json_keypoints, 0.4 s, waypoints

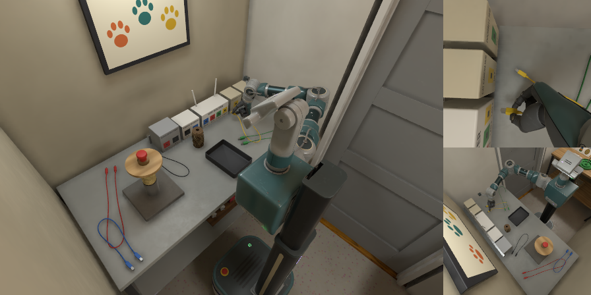R 571 -391 58, 54 49 -68, -27 -67 -70, 0, tips 16 37 124, 19 58 125, 6 45 63, -10 42 56, -22 42 51. Base. Camera -169 475 961, 48 -50 -73, -70 -71 2
{"arm": {"points": [505.5, -450.1, 140.0, 573.3, -384.6, 65.1, 567.9, -397.9, 51.2], "thumb": [15.5, 36.7, 123.9], "index": [19.1, 58.1, 125.4], "middle": [6.1, 44.8, 63.0], "ring": [-10.2, 42.5, 56.1], "little": [-21.9, 41.7, 51.2]}, "base": [0.0, 0.0, 0.000]}

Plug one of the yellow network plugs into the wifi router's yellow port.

{"arm": {"points": [518.3, -472.7, 131.0, 583.6, -383.7, 82.9, 580.2, -392.9, 65.5], "thumb": [20.5, 54.7, 116.9], "index": [19.6, 39.1, 117.3], "middle": [6.1, 44.8, 62.9], "ring": [-10.3, 42.7, 55.8], "little": [-21.1, 40.8, 52.1]}, "base": [-0.7, -0.2, 0.000]}
